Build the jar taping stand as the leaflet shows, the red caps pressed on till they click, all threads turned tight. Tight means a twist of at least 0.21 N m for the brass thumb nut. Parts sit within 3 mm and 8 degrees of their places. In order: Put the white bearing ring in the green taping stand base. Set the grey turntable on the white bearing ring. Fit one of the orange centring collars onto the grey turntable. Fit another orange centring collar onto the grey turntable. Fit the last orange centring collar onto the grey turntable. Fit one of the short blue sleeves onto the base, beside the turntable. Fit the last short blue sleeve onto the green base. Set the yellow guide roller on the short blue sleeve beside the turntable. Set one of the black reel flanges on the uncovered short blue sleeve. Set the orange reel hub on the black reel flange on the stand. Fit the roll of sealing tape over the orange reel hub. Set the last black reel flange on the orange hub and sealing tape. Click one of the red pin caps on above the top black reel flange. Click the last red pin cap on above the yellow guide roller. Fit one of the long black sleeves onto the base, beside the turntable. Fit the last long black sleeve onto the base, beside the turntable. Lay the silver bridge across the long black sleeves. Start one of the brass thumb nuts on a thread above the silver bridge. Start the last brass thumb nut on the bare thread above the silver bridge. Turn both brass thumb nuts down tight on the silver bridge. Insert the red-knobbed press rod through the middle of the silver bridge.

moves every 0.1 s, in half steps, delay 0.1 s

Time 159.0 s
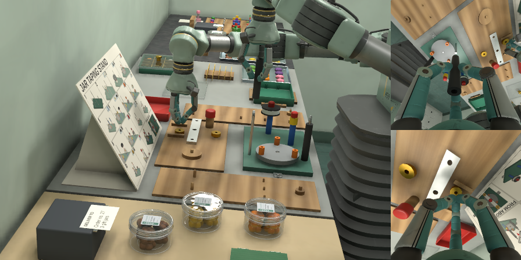C523 R499657655500600500400500509000t500493646i506505647m493504647e566602679 L550609622500600500401500510014t500514646i514492646m487492646e572559555

L501526496
L501536496
L501536498
L502530499
L502522499
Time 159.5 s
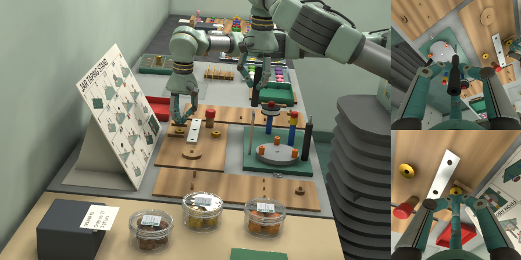C523 R499657655500600500400500509000t500493646i506505647m493504647e566602679 L550616621500600500401500510014t500514646i514492646m487492646e571562555

L502514499
L502510499
L502508499
L502506499
hold
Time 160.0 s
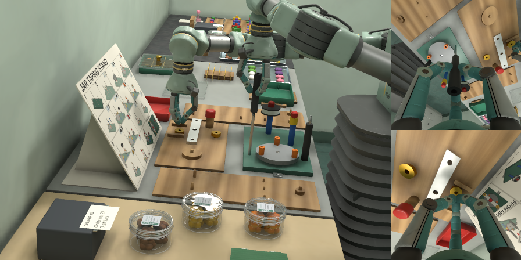C523 R499657655500600500400500509000t500493646i506505647m493504647e566602679 L550619621500600500401500510014t500514646i514492646m487492646e570565554

L502500499
hold
hold
R505506497
R507516498
R507524498
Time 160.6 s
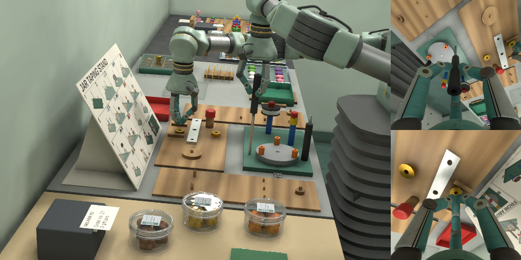C523 R499658655500600500400500509000t500493646i506505647m493504647e566602679 L550620621500600500401500510014t500514646i514492646m487492646e570565554

R504522499
R502516499
R504508499
R504504499
hold
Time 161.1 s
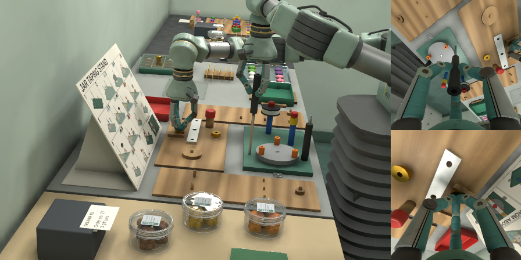C523 R499662655500600500400500509000t500493646i506504647m493504647e566605679 L549620621500600500401500510014t500514646i514492646m487492646e570565554

Rt500503498
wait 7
Ri496499498
hold
R504500499
R504500501
R506500508m505497498
R506500514
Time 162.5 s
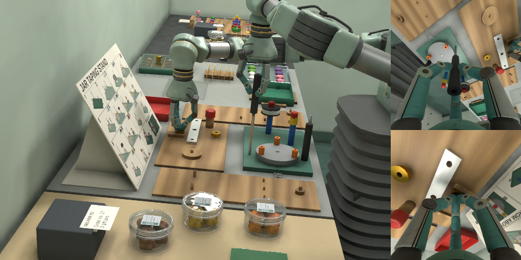C523 R499663655500600500400500509000t500493646i506504647m493504646e566605679 L550620621500600500401500510014t500514646i514492646m487492646e570565554

R507500521
R506500522
R506500522
R507502521t500507497i491495495m509495495
R505502518t500511494i486492491m514492491
